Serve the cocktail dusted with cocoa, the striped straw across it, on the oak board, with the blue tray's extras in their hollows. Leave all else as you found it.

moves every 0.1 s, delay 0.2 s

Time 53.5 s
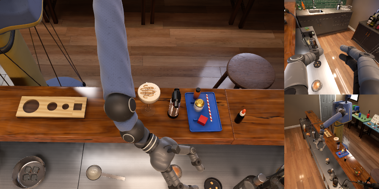C557 R541714311577550460453500412049t500463676i515535678m485536678e464622446

hold
hold
hold
hold
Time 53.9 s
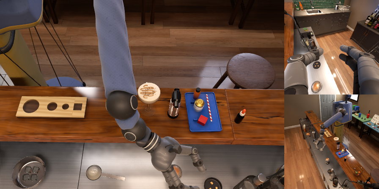C557 R541713310576550458452500412049t500463676i515535678m485536678e465621448

hold
R498497502
hold
hold
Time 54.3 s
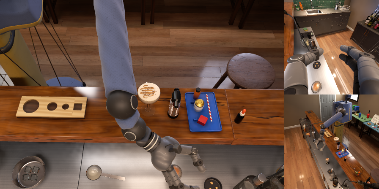C557 R541713310576550458452500412049t500463676i515535678m485536678e465621448

hold
B501501500
B505504500
B512509499
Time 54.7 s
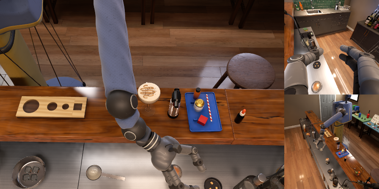C557 R541713310576550458452500412049t500463676i515535678m485536678e465621448

B518514498
B523519498
B529523499
B534527498
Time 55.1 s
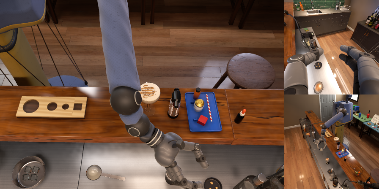C557 R545713315576550458452500413049t500463676i515535678m485536678e468621452

B538530498
B542533498
R498498500 B545536497
B547538497
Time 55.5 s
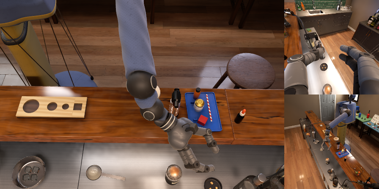C557 R557713329575550458451500413049t500463676i515535678m485536678e479621465

B549539498
B550539498
B549539497
B548539497
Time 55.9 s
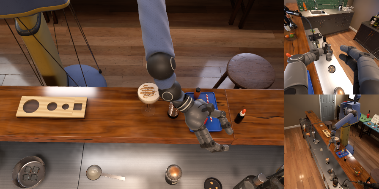C557 R572713347575550457450500413049t500463676i515535678m485536678e495621483

B547538497
B545535497
B541532498
B537530498
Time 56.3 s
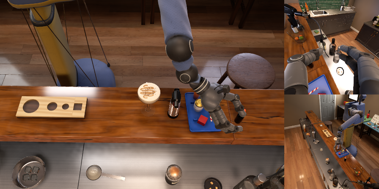C557 R587713364575550456449500414049t500463676i515535678m485536678e512621502

B533527498
B528522499
R498497501 B523518499
B517513499
